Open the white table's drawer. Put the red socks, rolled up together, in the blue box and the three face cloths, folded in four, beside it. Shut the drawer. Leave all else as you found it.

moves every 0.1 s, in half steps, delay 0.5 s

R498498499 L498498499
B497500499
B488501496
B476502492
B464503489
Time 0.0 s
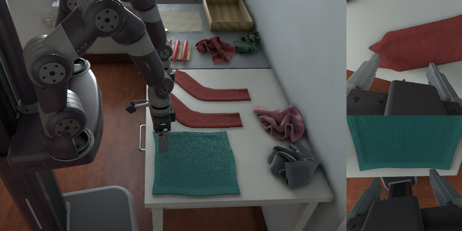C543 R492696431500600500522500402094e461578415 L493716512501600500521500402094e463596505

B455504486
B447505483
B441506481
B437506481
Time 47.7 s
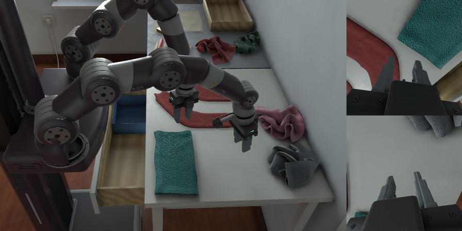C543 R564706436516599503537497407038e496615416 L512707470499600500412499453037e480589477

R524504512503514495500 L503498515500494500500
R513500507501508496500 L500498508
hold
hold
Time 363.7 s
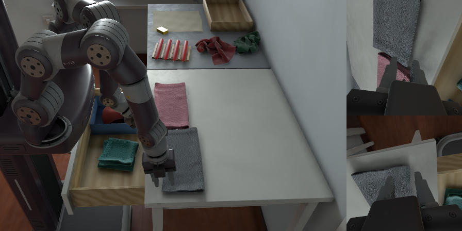C543 R496712401515599501401515498040e463591404 L490713461570571501429571498031e450604459

R501470502499500506500 L500468502501500506503
R504470501499500506500 L500468502499500506500
R504470501501500504500 L502468500499500506500
R502474500501500504500 L501474502501500506500
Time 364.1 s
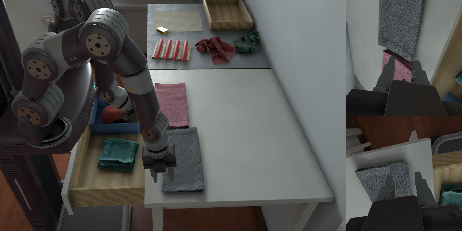C543 R496706401511599501401511498040e464585404 L488706460570572501428570499034e446597461

R500482500 L500482502
R500490502 L500490500500500502500
hold
Re509496498 L498498501e500500502
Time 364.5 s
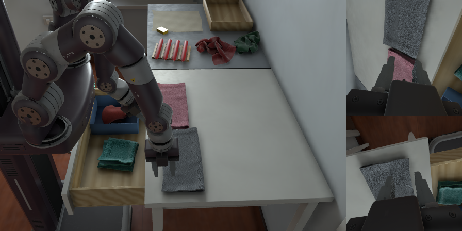C543 R497700401507600500400507498040e461581405 L488699461566575501425566499037e444589466

hold
hold
R503498505500494500500e493506503 L502502509499500504503e499502512
R508494508500486500500 L507504516500498508505
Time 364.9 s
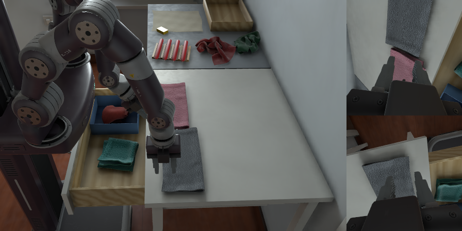C543 R497697401505600500400505498040e459579405 L488696460564577501423564499037e442584469

R514492511498480500500 L508508527501498513500
R519492515498474501500 L511510533500498516500
R523492518498470501500 L512510538499498520500
R524492520500468500500 L510508544499498522505
